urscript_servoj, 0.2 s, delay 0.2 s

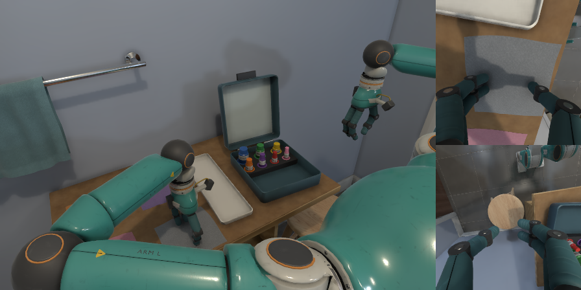R joints 124 115 -61 131 121 -101 -29, 351 -333 140, 0 1 -100, 17 98 1, 31, tips 0 -24 146, 12 23 147, -12 23 146. L joints 112 87 -68 128 -81 88 -115, 435 233 17, 1 0 -100, -100 5 -1, 66, tips 0 42 145, 12 -41 146, -12 -41 146. Torso joints 267. Camera -40 427 593, 71 -45 -54, -56 -83 -5
servoj([2.1722, 1.9993, -1.0734, 2.2931, 2.1032, -1.7590, -0.5144]) # right
rq_move(193) # right
set_thumb([0.000, -0.024, 0.146]) # right
set_index([0.012, 0.023, 0.147]) # right
set_middle([-0.012, 0.023, 0.146]) # right
servoj([1.9592, 1.5187, -1.1949, 2.2260, -1.4166, 1.5320, -2.0135]) # left
rq_move(122) # left
set_thumb([0.000, 0.042, 0.145]) # left
set_index([0.012, -0.041, 0.146]) # left
set_middle([-0.012, -0.041, 0.146]) # left
set_torso([0.267])

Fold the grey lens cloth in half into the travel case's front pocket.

servoj([2.1728, 1.9989, -1.0727, 2.2932, 2.1036, -1.7597, -0.5136]) # right
rq_move(192) # right
set_thumb([0.000, -0.025, 0.146]) # right
set_index([0.012, 0.023, 0.146]) # right
set_middle([-0.012, 0.024, 0.146]) # right
servoj([1.9523, 1.5178, -1.1989, 2.2294, -1.4208, 1.5265, -2.0118]) # left
rq_move(174) # left
set_thumb([0.000, 0.028, 0.143]) # left
set_index([0.012, -0.030, 0.145]) # left
set_middle([-0.012, -0.029, 0.145]) # left
